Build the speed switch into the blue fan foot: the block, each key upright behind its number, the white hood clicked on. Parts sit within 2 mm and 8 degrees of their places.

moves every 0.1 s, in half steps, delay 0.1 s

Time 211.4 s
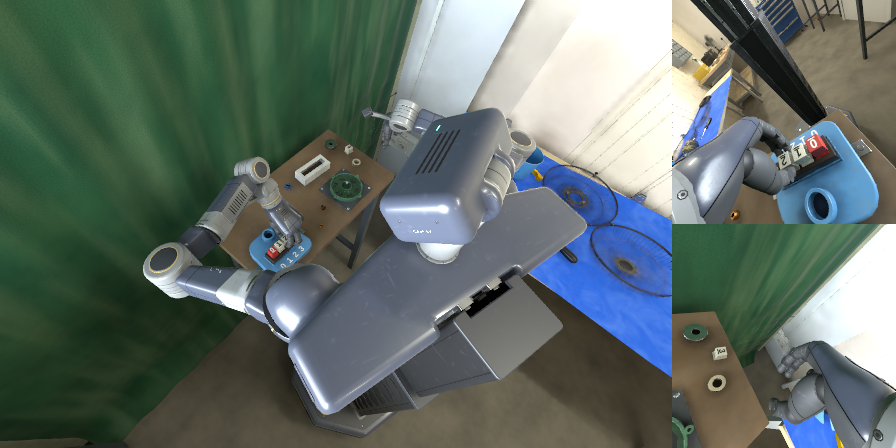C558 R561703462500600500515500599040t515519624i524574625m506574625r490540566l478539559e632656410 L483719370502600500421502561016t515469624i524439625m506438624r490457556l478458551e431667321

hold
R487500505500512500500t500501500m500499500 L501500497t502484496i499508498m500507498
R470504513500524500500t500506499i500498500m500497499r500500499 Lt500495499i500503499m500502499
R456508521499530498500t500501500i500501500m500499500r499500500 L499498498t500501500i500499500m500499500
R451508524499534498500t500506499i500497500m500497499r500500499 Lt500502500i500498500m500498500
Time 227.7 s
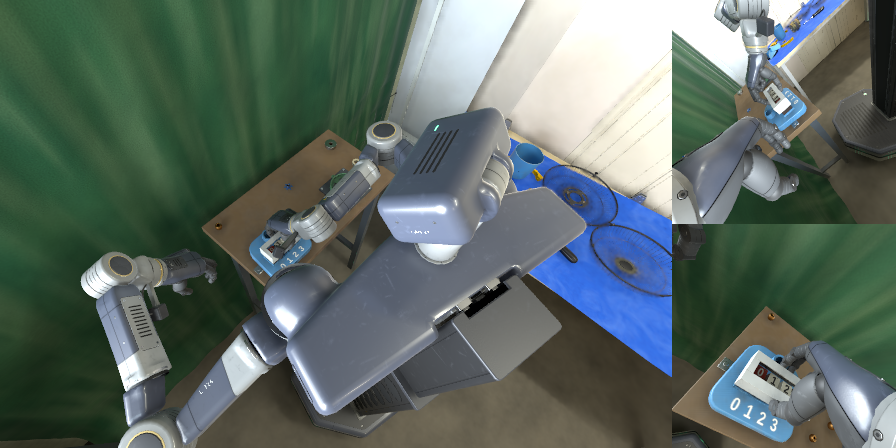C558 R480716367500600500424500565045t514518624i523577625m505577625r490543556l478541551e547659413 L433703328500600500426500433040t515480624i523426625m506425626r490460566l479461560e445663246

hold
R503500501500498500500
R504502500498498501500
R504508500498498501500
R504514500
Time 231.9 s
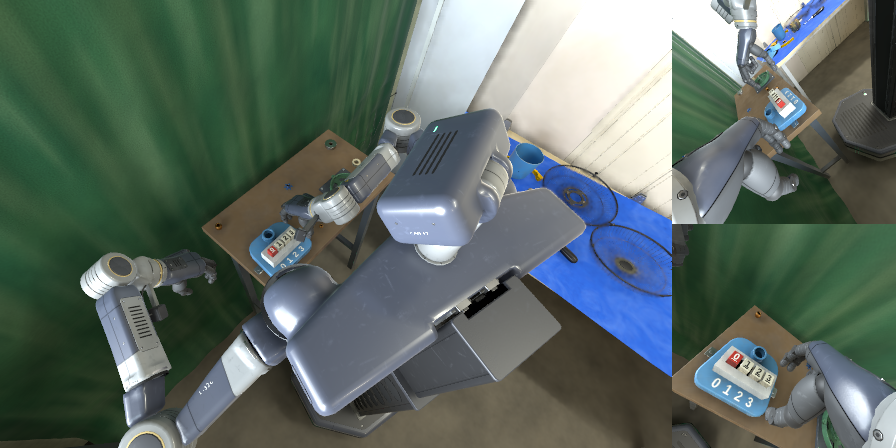C558 R494702373500600500423500563065t515507625i523586626m506586626r490541563l478540557e560652421 L433703327501600500426500433040t515480624i523426625m506425626r490460566l479461560e445664246

R570472529r500500502l501500501e580490518
R551480521e562490511
R529490511r500499501
hold
hold
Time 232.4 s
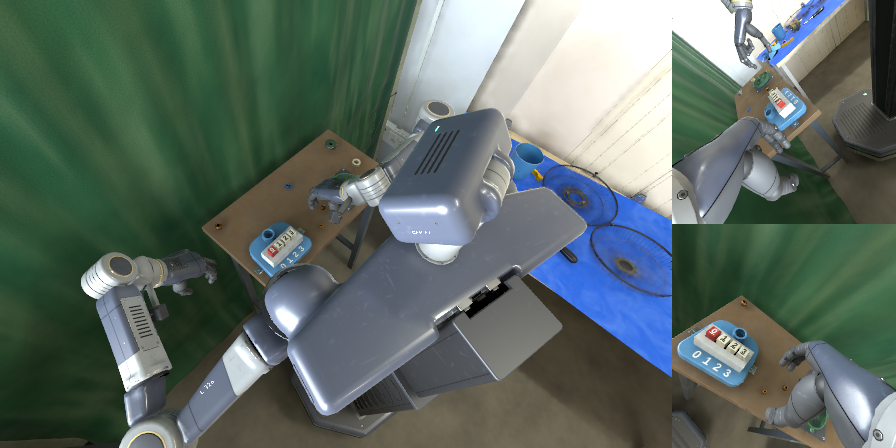C558 R510695380500600500423500563065t515507625i524586626m506586626r490541566l479540559e579649426 L433703327501600500426500433040t515480624i523426625m506425626r490460566l479461560e445664246

hold
hold
hold
hold
hold
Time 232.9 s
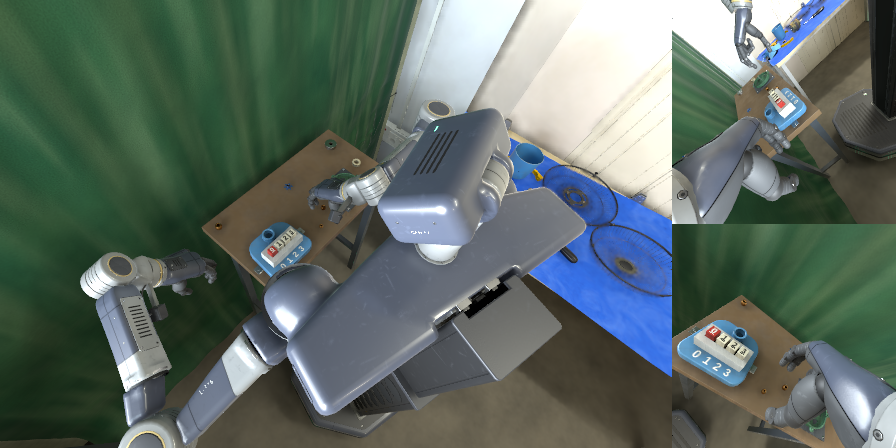C558 R510695380500600500423500563065t515507625i524586626m506586626r490540566l479540559e579649426 L433703327501600500426500433040t515480624i523426625m506425626r490460566l479461560e445663246

hold
hold
hold
hold
hold
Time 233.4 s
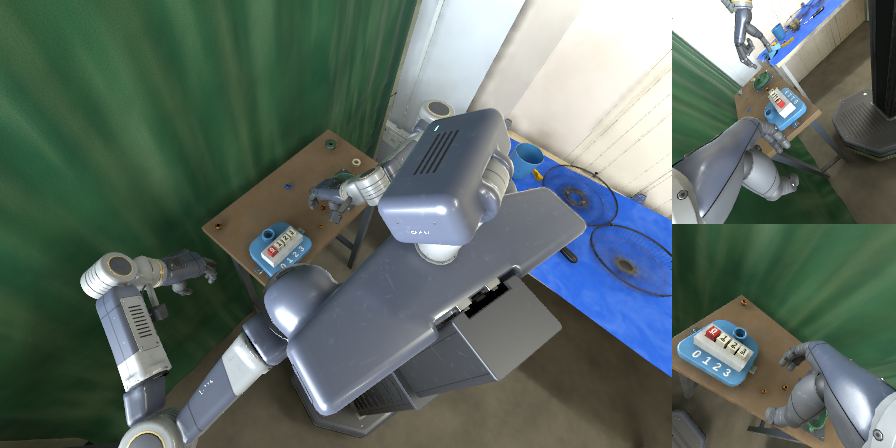C558 R510695380500600500423500563065t515507625i524586626m506586626r490540566l479540559e579649426 L433703327501600500426500433040t515480624i523426625m506425626r490460566l479461560e445663246

done
